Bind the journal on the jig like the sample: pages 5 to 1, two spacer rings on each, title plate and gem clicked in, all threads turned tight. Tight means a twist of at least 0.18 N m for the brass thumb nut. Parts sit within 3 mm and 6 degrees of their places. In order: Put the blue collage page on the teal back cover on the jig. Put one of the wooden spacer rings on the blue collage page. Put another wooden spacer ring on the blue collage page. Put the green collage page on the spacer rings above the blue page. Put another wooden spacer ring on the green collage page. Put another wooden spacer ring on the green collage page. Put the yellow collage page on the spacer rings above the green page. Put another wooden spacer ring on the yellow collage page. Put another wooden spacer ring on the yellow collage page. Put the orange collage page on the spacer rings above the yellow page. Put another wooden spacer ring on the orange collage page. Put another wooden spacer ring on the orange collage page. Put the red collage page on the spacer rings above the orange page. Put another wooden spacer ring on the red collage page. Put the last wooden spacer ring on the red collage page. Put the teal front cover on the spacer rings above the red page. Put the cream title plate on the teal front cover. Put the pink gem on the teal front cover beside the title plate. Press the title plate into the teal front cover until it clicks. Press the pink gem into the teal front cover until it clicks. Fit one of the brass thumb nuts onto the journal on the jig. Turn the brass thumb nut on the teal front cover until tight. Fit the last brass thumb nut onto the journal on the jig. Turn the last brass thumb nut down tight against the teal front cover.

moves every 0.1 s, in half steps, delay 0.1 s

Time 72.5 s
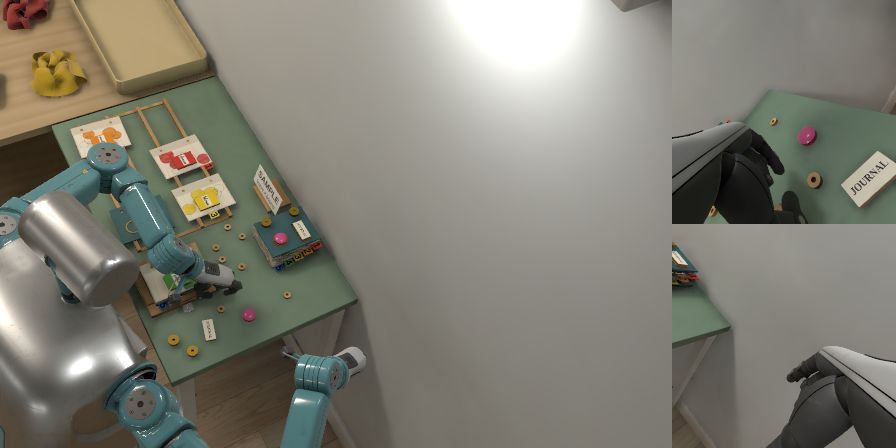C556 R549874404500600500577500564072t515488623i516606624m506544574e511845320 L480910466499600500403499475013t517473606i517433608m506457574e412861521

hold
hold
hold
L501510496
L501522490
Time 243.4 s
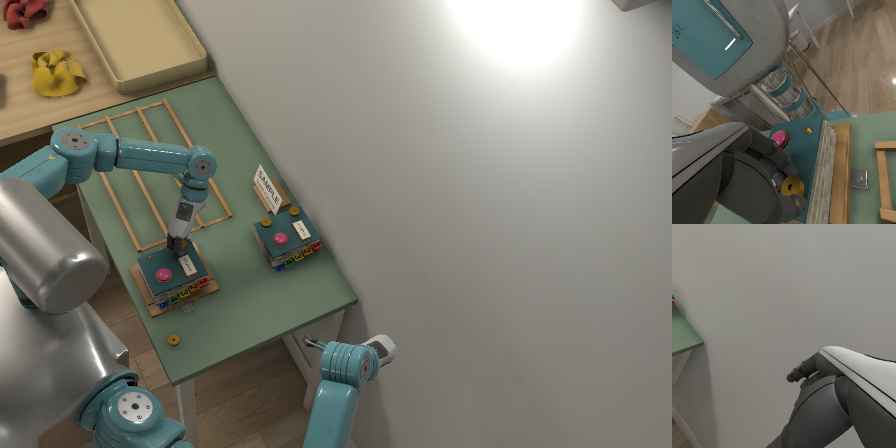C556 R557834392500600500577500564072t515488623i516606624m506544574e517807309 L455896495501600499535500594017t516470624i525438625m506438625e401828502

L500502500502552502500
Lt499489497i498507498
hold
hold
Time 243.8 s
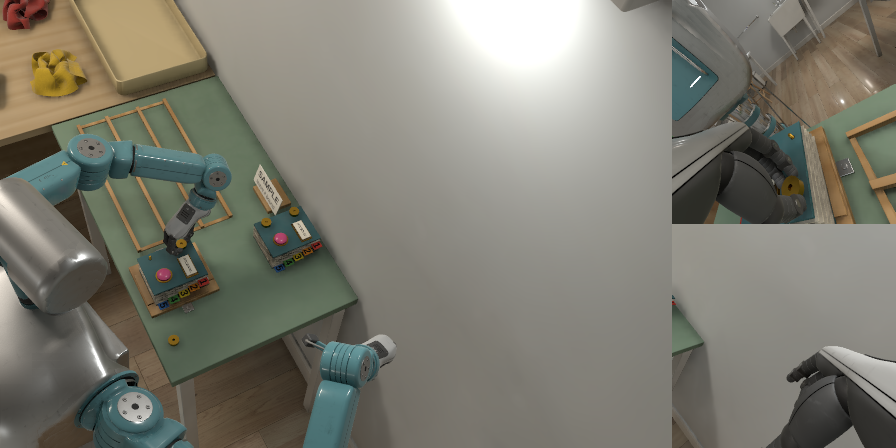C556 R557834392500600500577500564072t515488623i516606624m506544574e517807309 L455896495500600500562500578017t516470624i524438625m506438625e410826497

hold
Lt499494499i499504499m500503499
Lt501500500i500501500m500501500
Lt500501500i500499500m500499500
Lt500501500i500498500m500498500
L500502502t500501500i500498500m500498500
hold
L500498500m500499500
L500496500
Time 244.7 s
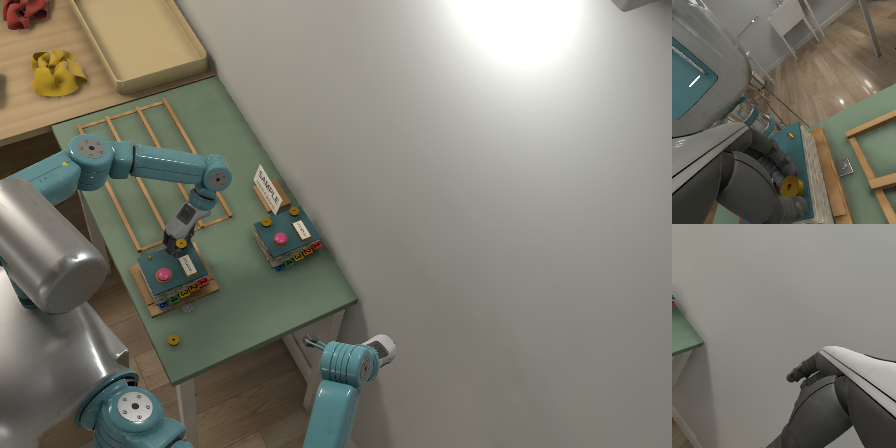C556 R557834392500600500577500564072t515488623i516606624m506544574e517807309 L455897495500600500562500578022t516473624i525435625m506436625e410826497

L500494500500484500500
L500492502500452500500
L500494502500422500500
L500498502500402500500e417504538
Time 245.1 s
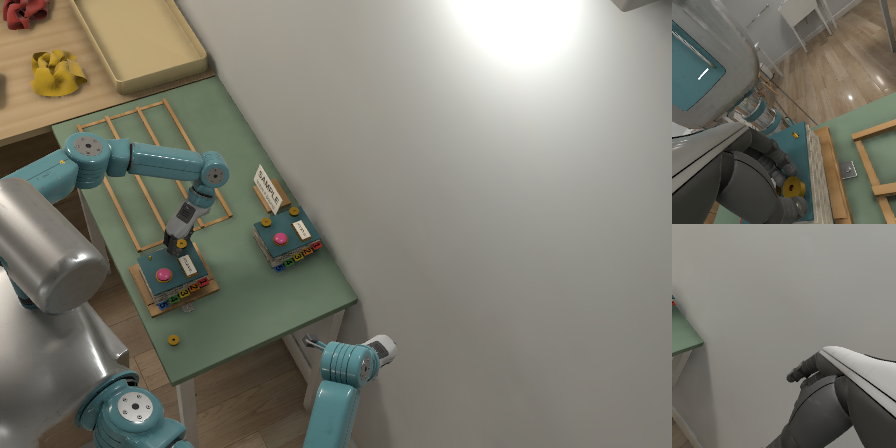C556 R557835392500600501577500564072t515488623i516606624m506544574e517807309 L456895495500600500550500587023t516473624i525435625m506435625e407827499

L498500500500390500500
L498500500498386500500i500499500m500499500e389498536
L498500500498386498500
L500500500500386498500
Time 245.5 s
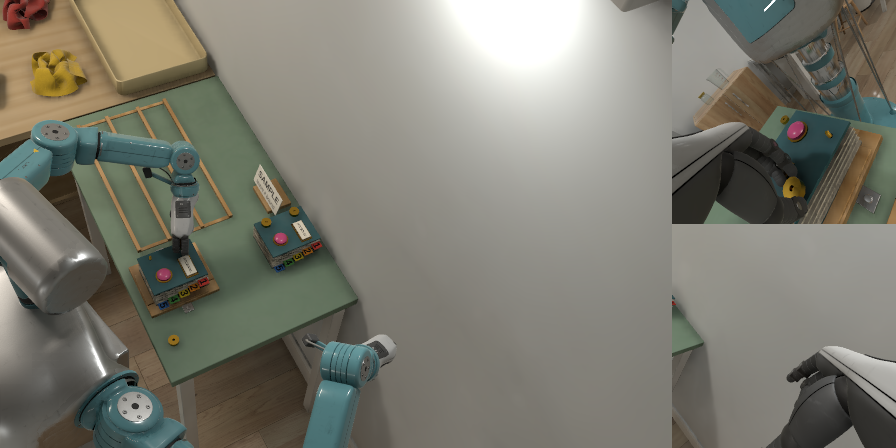C556 R557834392500600501577500564072t515488623i516606624m506544574e517807309 L455895495499600501476499597023t516473624i525435625m506434625e387827507

L500500500500396498500
L500500498498412498500t499500500e438476508
L500500498498424498500i499500500
L498500498498428500500
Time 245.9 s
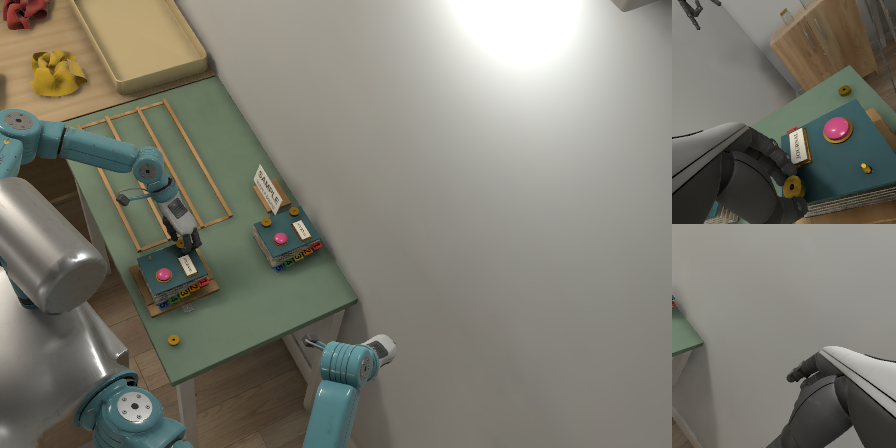C556 R557834392500600501577500564072t515488623i516606624m506544574e517807309 L455895495499600501417499556024t516473624i525434625m506434625e370824510

L499500496498430500500m500499500e469516494
L500498498500430500500e468548486
L500500500500426500500e475570477
L502500502502410500500e490578470
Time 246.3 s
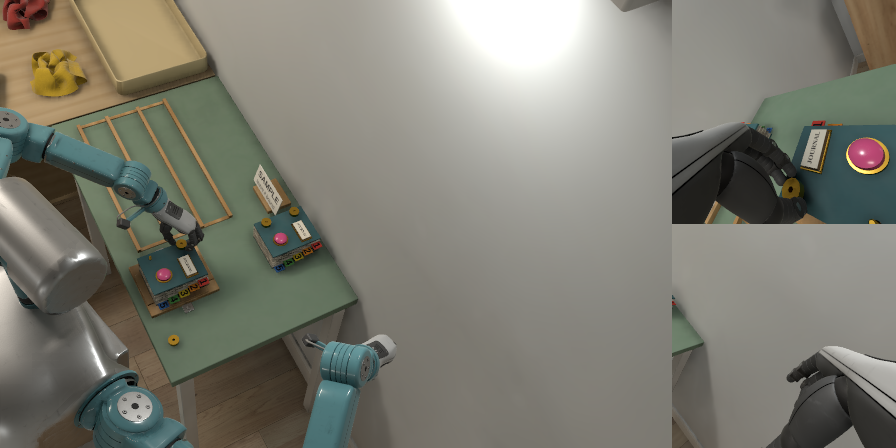C556 R557835392500600500577500564072t515488623i516606624m506544574e517807309 L455895495499600500400499509024t515473624i524434625m506433625e363826509

L502500502502394498500
L502500502502384498500
L502500502502386498500
L502502502502400500500e572548471
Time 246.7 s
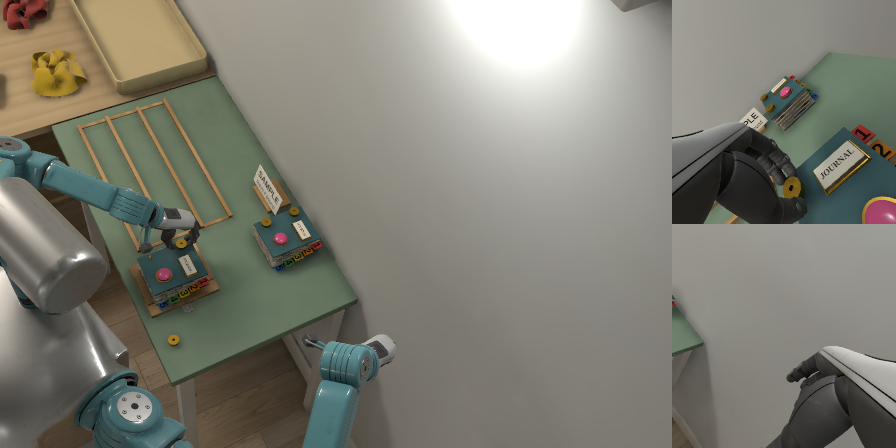C556 R557834392500600500577500564072t515488623i516606624m506544574e517807309 L455895495500600500419500441025t515473624i524434625m506433625e365842503

L502504500500420500500t500497500i500503500m500503500e567528478
L502506500502454500500t500495500i500505500m500505500
Lt500501500i500505500
L500504500500498502500t500501500i500505500m500505500
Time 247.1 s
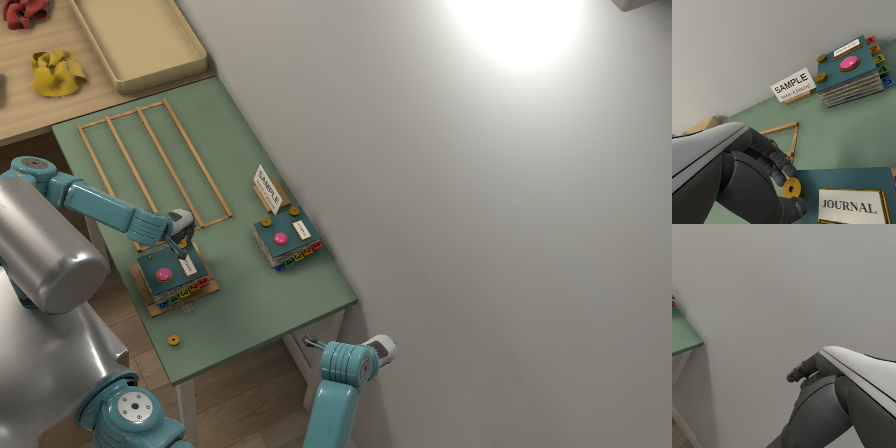C556 R557835392500600500577500564072t515488623i516606624m506544574e517807309 L455896495501600500464500407021t515472625i524436625m506436625e377849498

Lt501497500i500501500m500501500
Lt501489498i499503499m500502499
L500502498500508500500t502484496i499505498m500504498
L500502500500536500500t502482495i499508497m500506497
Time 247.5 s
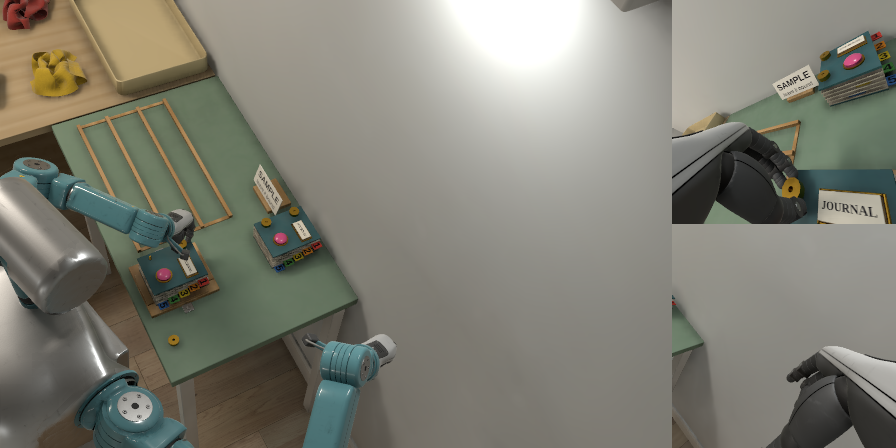C556 R557834392500600500577500564072t515488623i516606624m506544574e517807309 L455896495500600500465500406019t515472625i524438626m506438625e378849498

L500502502500566500500t502484495
L500502500500592500500t502484495i499509497m499507497e435450532
L500502500500606500500m499506498
L500502500500612500500
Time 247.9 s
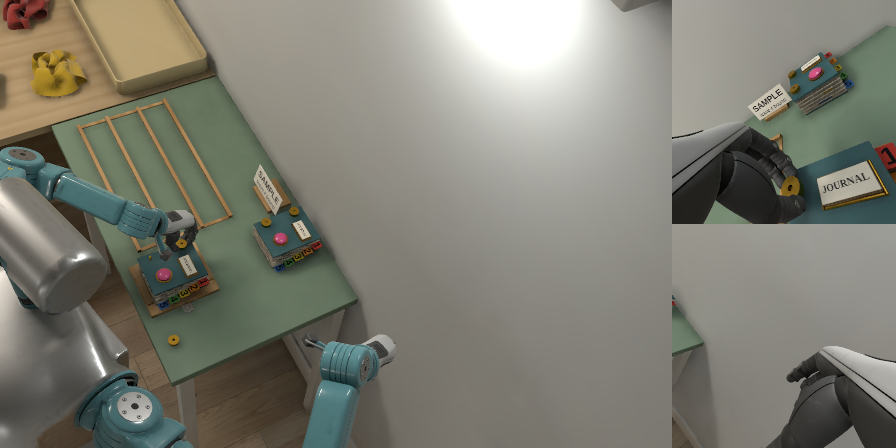C556 R557834392500600501577500564072t515488623i516606624m506544574e517807309 L455896495500600500430500429017t515470624i524438625m506438625e369843502

L500502500498608500500e472436527
L500502500498596500500
L500500500498582500500
L500500500500576500500
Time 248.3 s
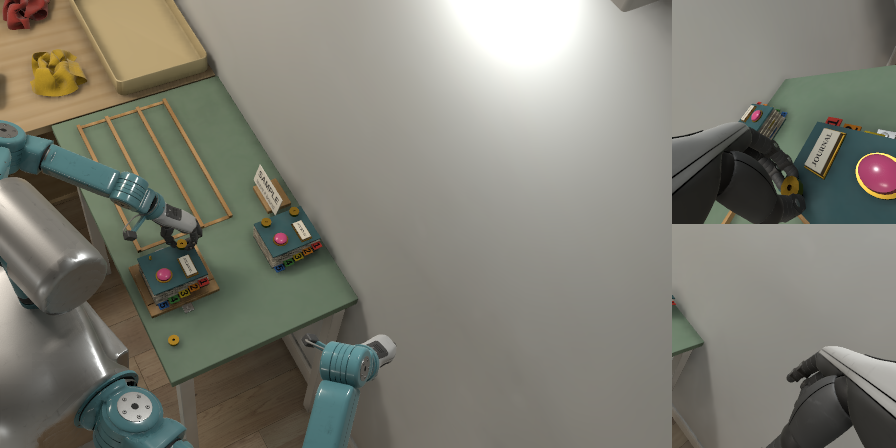C556 R557834392500600500577500564072t515488623i516606624m506544574e517807309 L455896495499600500400499497017t516470624i525438625m506438625e362831508

L502502502500576500500
L502502500500578500500
L500500500500582500500t499485496
L500500500500596500500
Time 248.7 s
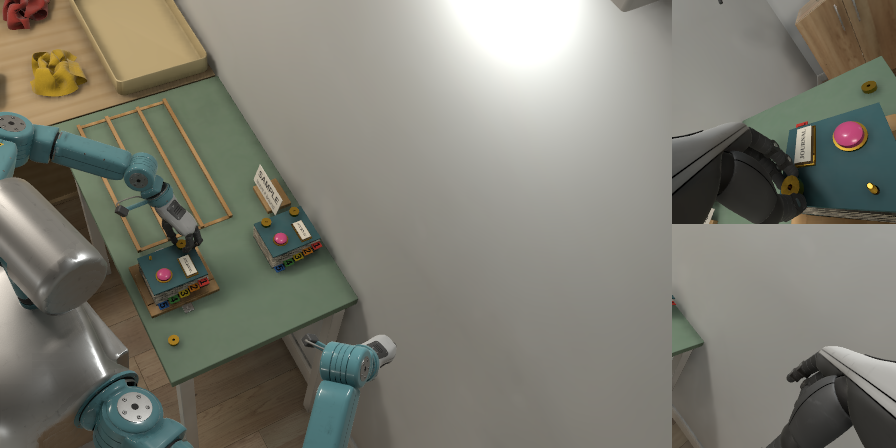C556 R557834392500600500577500564072t515488623i516606624m506544574e517807309 L455896495500600500413499549016t517470624i525438625m506439625e368827509

L500502498500608500500
L500502498500614500500e605504481
L500500498500616502500
L500500498500616502500
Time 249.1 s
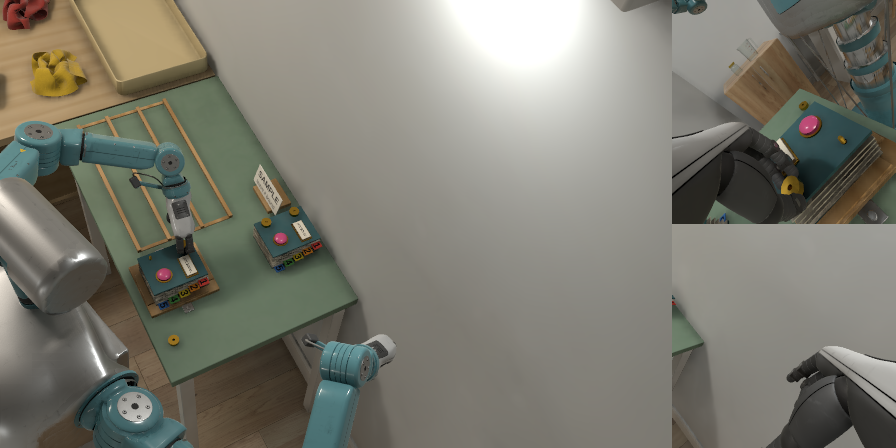C556 R557834392500600500577500564072t515488623i516606624m506544574e517807309 L455896495501600501468500595016t516469624i525438625m506439625e384830507

L500502498500612502500e606486461
L500500498502600502500t498485495i497510497
L498500498502580502500
L498500498500548502500
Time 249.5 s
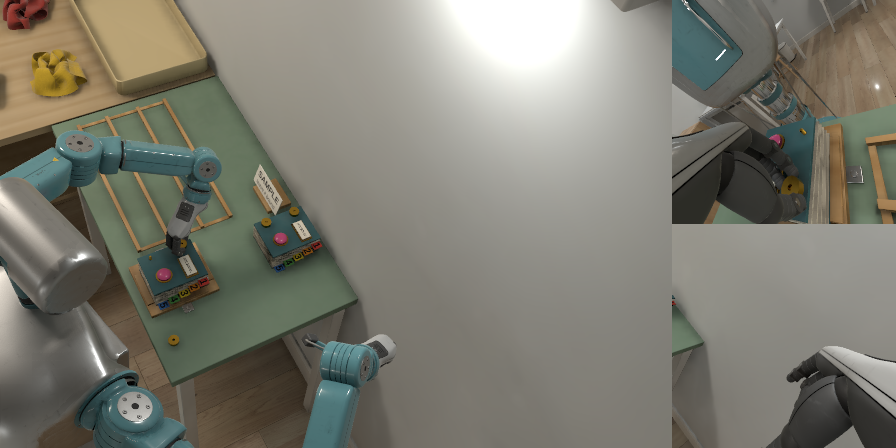C556 R557835392500600500577500564072t515488623i516606624m506544574e517807309 L455896495501600500544500590016t516470624i525438625m506439625e405828500

hold
L500500500
L500500500502500500500
Lt498487496i499508497m501505498
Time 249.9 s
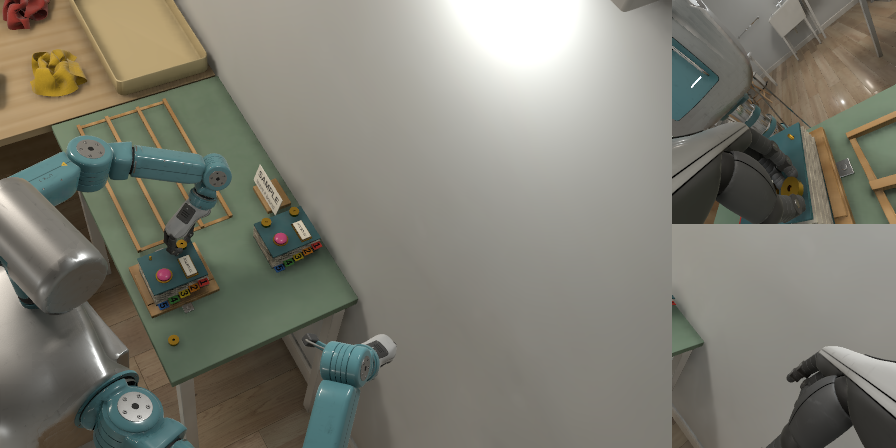C556 R557834392500600500577500564072t515488623i516606624m506544574e517807309 L455896495500600499562501579017t515470624i524438625m505438625e410827497

hold
Li499508498
Lt500494498i499504499m500503499
Lt501500500i499500500m499500500
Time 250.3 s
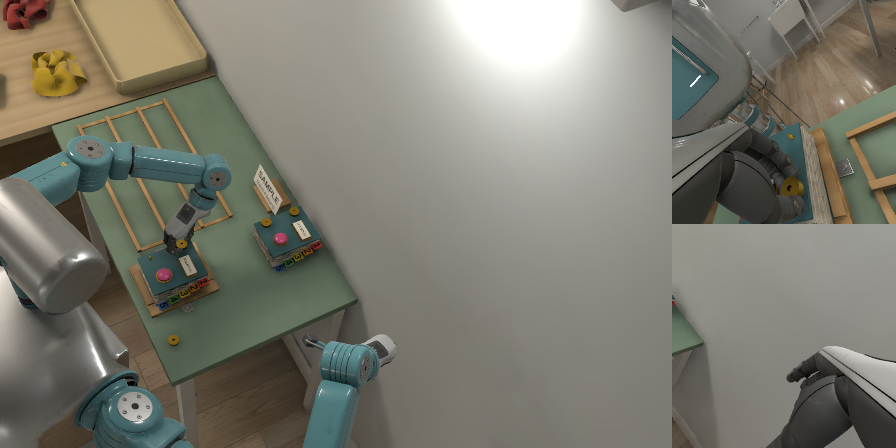C556 R557834392500600500577500564072t515488623i516606624m506544574e517807309 L455896495500600500562500579017t514470624i525438625m506438625e409827497

Lt501501500i499499500m499499500
Lt501501500i499498500m500499500
Lt500502500i500498500m500498500
Li500498500m500498500
hold
Li500498500m500498500
L500498500t501500500
L500496500m501499500
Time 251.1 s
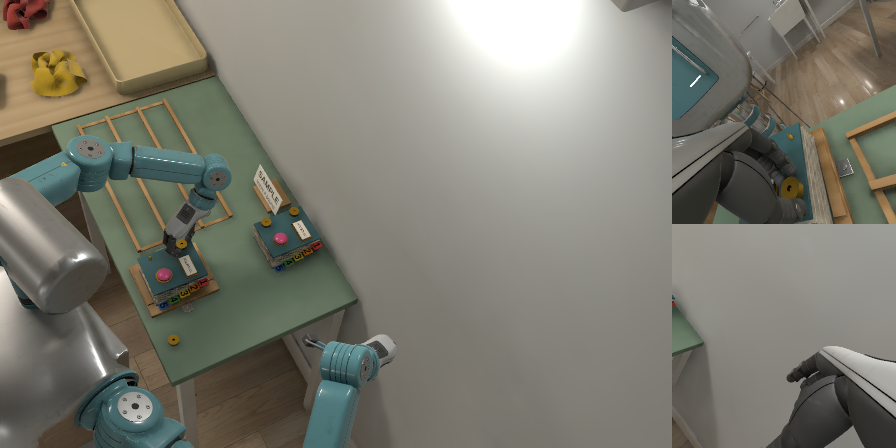C556 R557834392500600500577500564072t515488623i516606624m506544574e517807309 L455896495500600500562500579024t514473624i524434626m506434625e409827497

L500494500500480500500
L500496500500448500500e465498520
L500498502500418500500
L500500502500398500500
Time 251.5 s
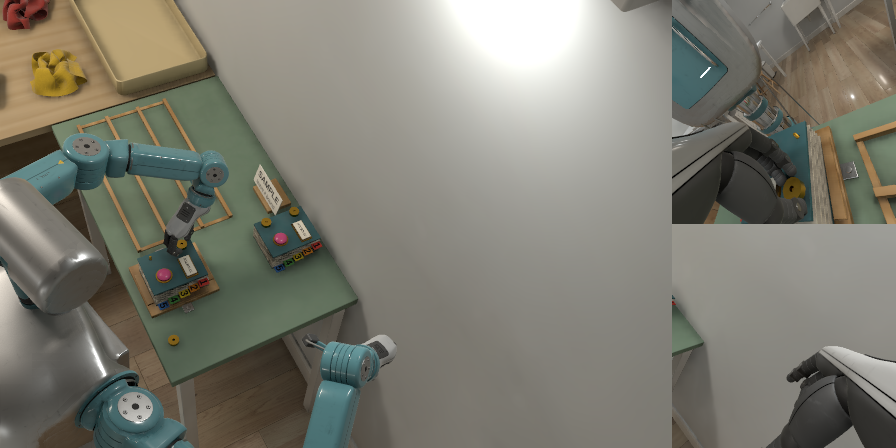C556 R557834392500600501577500564072t515488623i516606624m506544574e517807309 L456895495500600500548500588025t515473624i524433626m507434625e406827499

L500500502500388500500e394506541
L498500502500384498500
L498498500498386498500
L498498500498388498500e397488517
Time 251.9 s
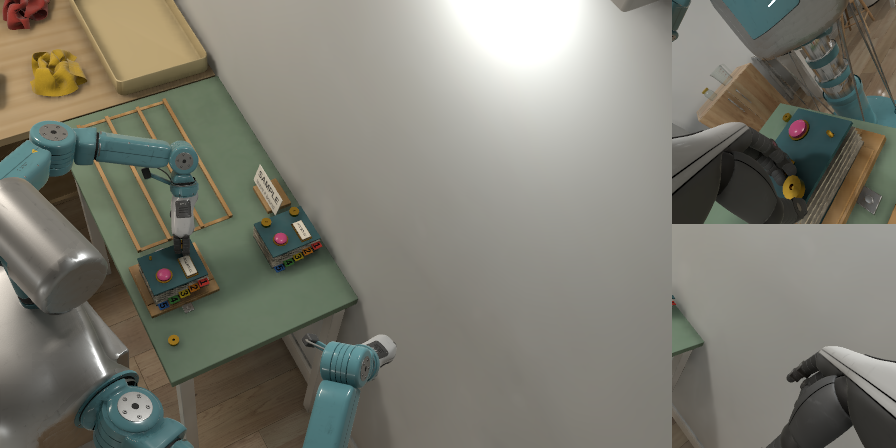C556 R557835392500600500577500564072t515488623i516606624m506544574e517807309 L455896495499600501473499596025t515473624i524433626m507434625e386828507

L500500500500398498500
L500500500500412498500
L500500498498422498500
L501500496498424500500e464500499
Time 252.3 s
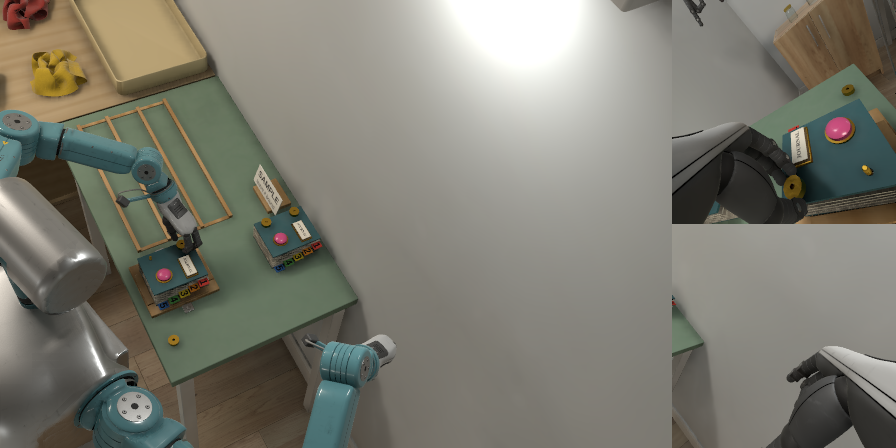C556 R557834392500600501577500564072t515488623i516606624m506544574e517807309 L455895496499600501415499553026t515473624i524433626m507433625e369825510

L501500496498424500500e467530490
L500500498500424498500e470556480
L500500500500416500500e479574471
L500500502500400500500
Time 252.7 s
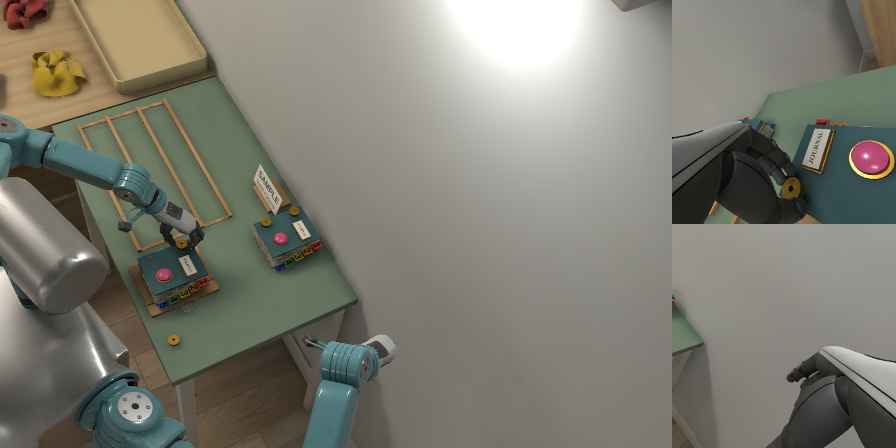C556 R557834392500600500577500564072t515488623i516606624m506544574e517807309 L455895495499600500400499502026t515473624i524433626m507433625e362830508

L501500504502388500500
L504498502502384498500
L502500500502388498500
L500504500502402500500e577542467
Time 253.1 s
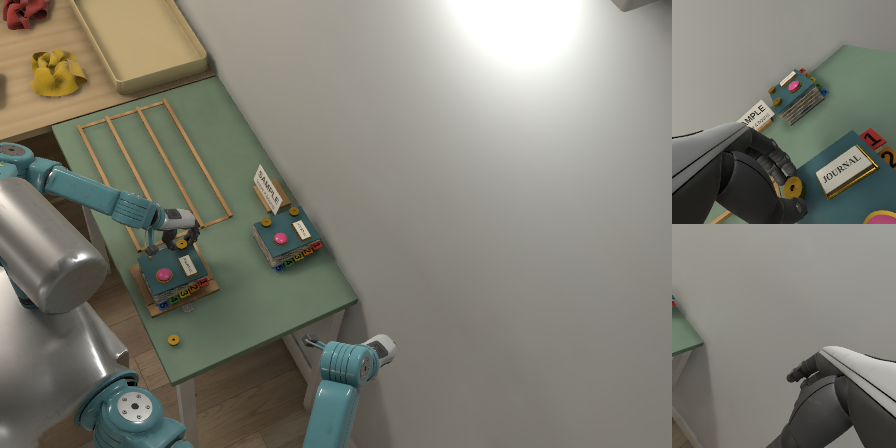C556 R557834392500600500577500564072t515488623i516606624m506544574e517807309 L455895495500600499426499432026t515473624i524433626m507433625e367845502

L500506502502428502500t500495500i500506500m500505500
L502506502502464502500
Lt500500499i500506500m500505500
Lt500501500i500507500m500501500
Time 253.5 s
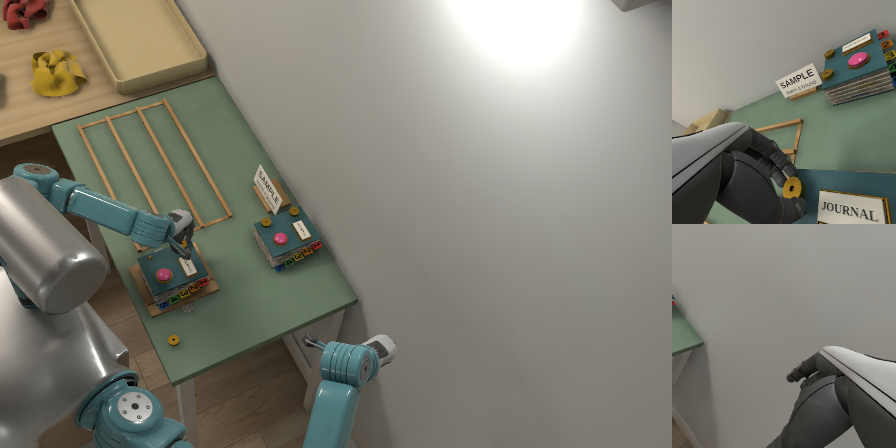C556 R557834392500600500577500564072t515488623i516606624m506544574e517807309 L455896495501600500470500405021t515472625i524437626m507437625e378851496

Lt500495499i499503499m500501499
Lt501487497i499503498m500503498
L500502498500514500500t501482496i499505498m499506498
L500502500500544500500t501487497i499505498m499505498
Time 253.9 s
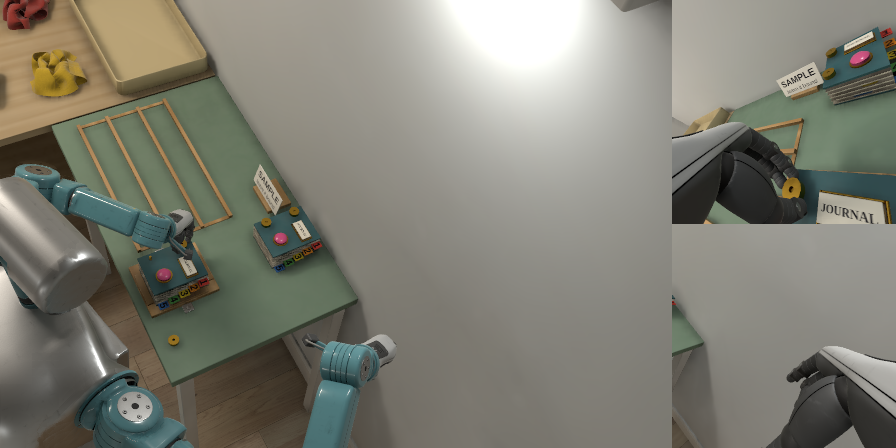C556 R557835392500600500577500564072t515488623i516606624m506544574e517807309 L455896495500600500470500405019t515472624i524439626m507438625e379852496

L500502502500576500500i499506498e441460533
L500502502500598500500t501486496i499507498m500506498
L500502500500608500500t501484496
L498502500498612500500i498508498m500506498
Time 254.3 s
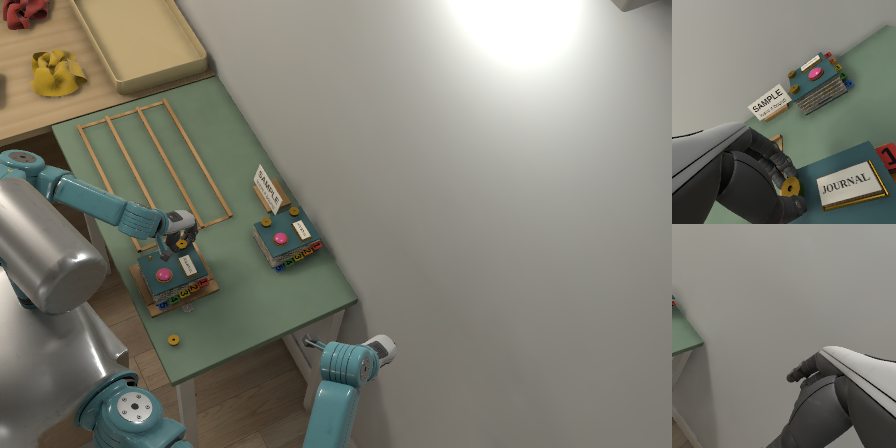C556 R557834392500600501577500564072t515488623i516606624m506544574e517807309 L456896495500600500430500429018t516471624i524439625m506438625e368845501

L498502500498606500500t500484495e472434529
L500502500498594500500i498508497m500507497
L500502502498584500500
L500502502498580500500
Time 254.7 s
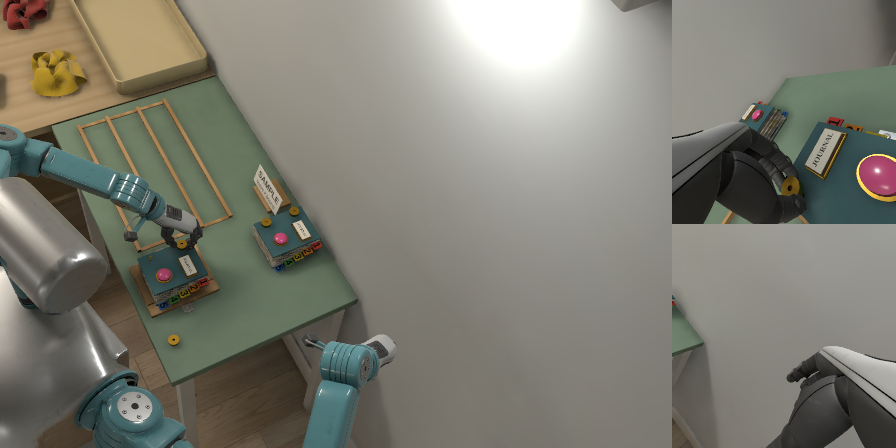C556 R557834392500600500577500564072t515488623i516606624m506544574e517807309 L455896495499600500400499496017t516470624i524439626m506438625e362832507

L500502502500578500500
L500502502500578500500
L500502502500586500500
L500502502498600500500
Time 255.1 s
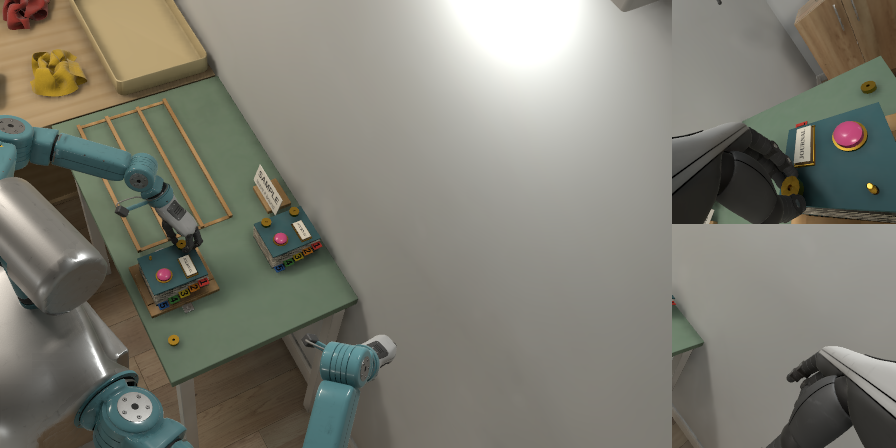C556 R557834392500600500577500564072t515488623i516606624m506544574e517807309 L455896495499600501413499550017t516470624i524438626m506438625e367829509

L500502500498612500500
L500502500500616500500e609500482
L500502500500614500500t499486496
L500500500500614502500
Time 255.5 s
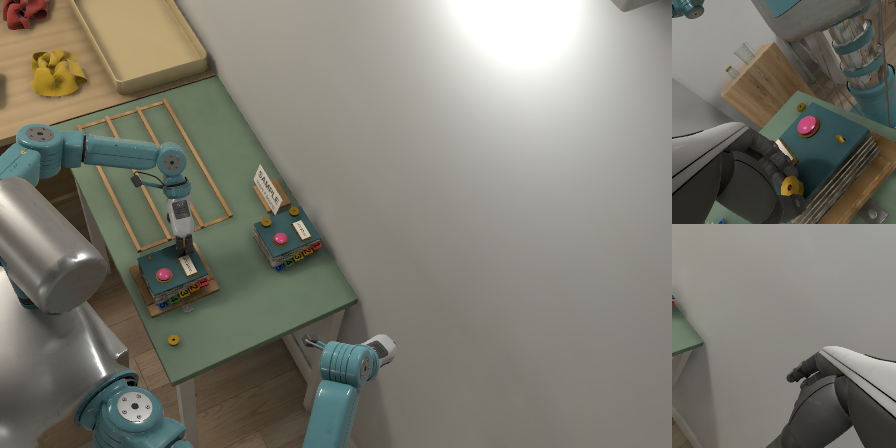C556 R557834392500600500577500564072t515488623i516606624m506544574e517807309 L455897495501600500471500596017t516470624i524438625m506438625e385831506

L500500498500608502500e604482463
L500502498502596502500
L500500500502568500500
L500500500500534500500
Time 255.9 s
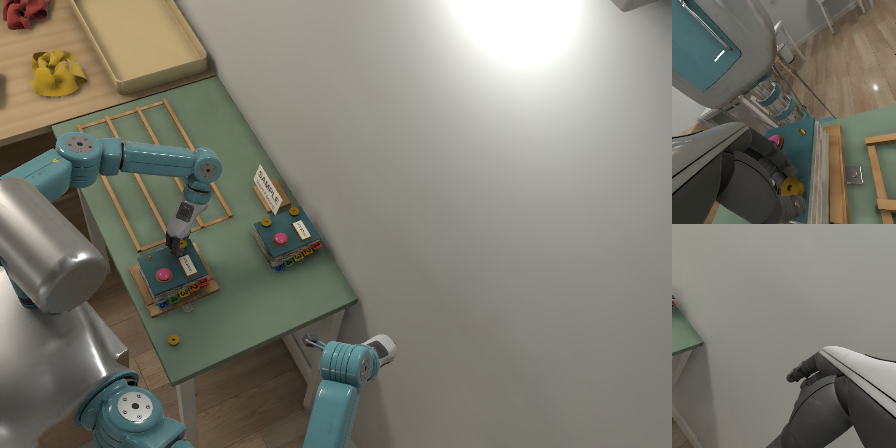C556 R557835392500600500577500564072t515488623i516606624m506544574e517807309 L455897495500600500545500589017t515470624i524439625m506438625e405828499

hold
hold
hold
Lt500492498i499504499m500504499
Lt500499500i500501500m500501500
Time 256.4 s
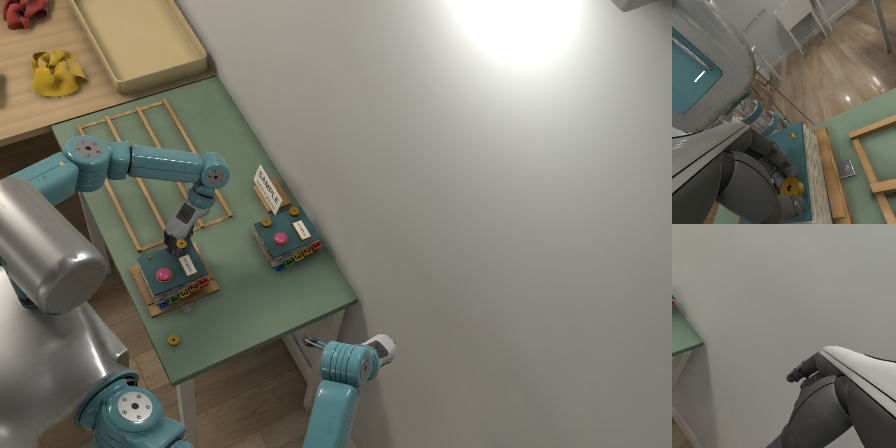C556 R557834392500600500577500564072t515488623i516606624m506544574e517807309 L455896495500600500558500582019t515471624i524438626m506437625e408828498

Lt500501500i500499500m500499500
Lt500501500i500498500m500498500
Lt500502500i500498500m500498500
Li500498500m500498500
hold
Lt500499500i500498500
L500498500t500499500m500499500
L500496500
L500494500500482500500
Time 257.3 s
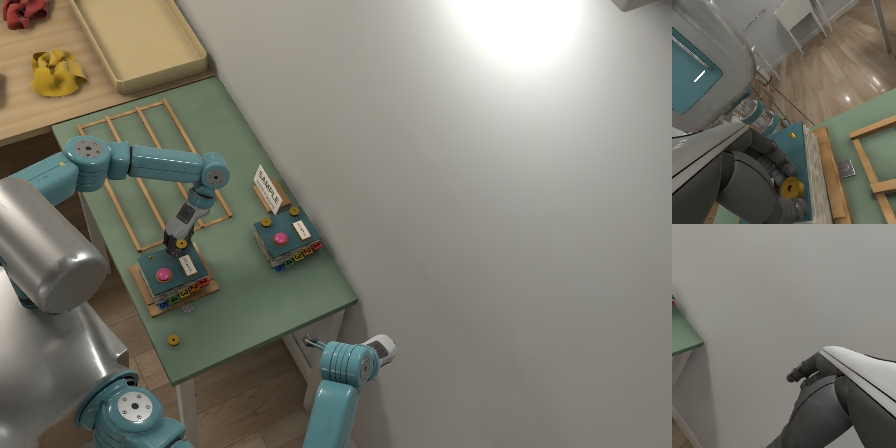C556 R557834392500600500577500564072t515488623i516606624m506544574e517807309 L455896495500600500558500582024t515473624i524434626m506434625e408828498

L502494500500452500500
L500498502500424500500e442502531
L498500502500404500500
L498500502500392500500
